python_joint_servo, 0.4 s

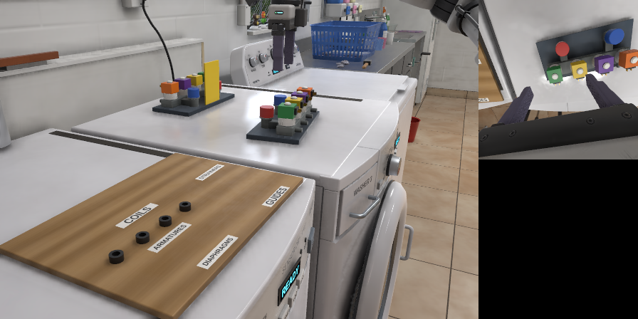R joints 73 108 -75 94 -71 103 18, 700 -191 176, 0 0 -100, 14 -99 0, 90. Torso joints 690. Base. Camera 342 712 317, 43 -83 -36, -89 -46 0
arm.servo_j([1.271, 1.882, -1.307, 1.649, -1.236, 1.797, 0.312])
arm.gripper.move(0.090)
torso.move(0.690)
base.move(0.000, 0.000, 0.000)

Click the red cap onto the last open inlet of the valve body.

arm.servo_j([1.296, 1.890, -1.286, 1.686, -1.211, 1.808, 0.334])
